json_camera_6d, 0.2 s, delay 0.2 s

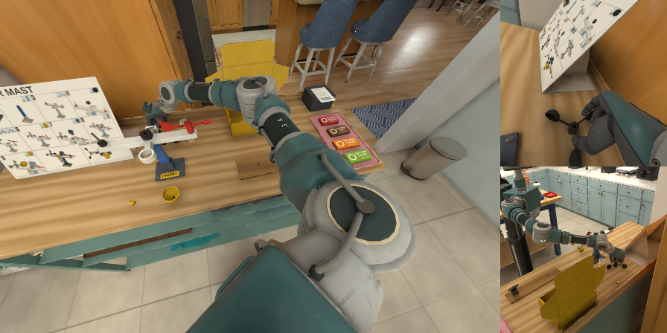R -380 -140 706, -13 73 68, -91 -36 22, 25, tips 15 19 124, 15 75 126, 6 43 74, -10 40 66, -22 39 60. Base. Head -44 56. Camera 559, 0 -56 -83
{"arm": {"position": [-0.380, -0.140, 0.706], "rotation": [-0.403, 0.585, -0.704, -0.906, -0.362, 0.219], "gripper": 0.025, "thumb": [0.015, 0.019, 0.124], "index": [0.015, 0.075, 0.126], "middle": [0.006, 0.043, 0.074], "ring": [-0.010, 0.040, 0.066], "little": [-0.022, 0.039, 0.060]}, "base": [0.000, 0.000, 0.000], "head": [-0.759, 0.975]}

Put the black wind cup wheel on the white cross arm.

{"arm": {"position": [-0.383, -0.122, 0.721], "rotation": [-0.404, 0.583, -0.705, -0.906, -0.362, 0.220], "gripper": 0.016, "thumb": [0.015, 0.024, 0.124], "index": [0.015, 0.067, 0.126], "middle": [0.006, 0.043, 0.074], "ring": [-0.010, 0.040, 0.066], "little": [-0.021, 0.039, 0.060]}, "base": [0.000, 0.000, 0.000], "head": [-0.757, 0.975]}
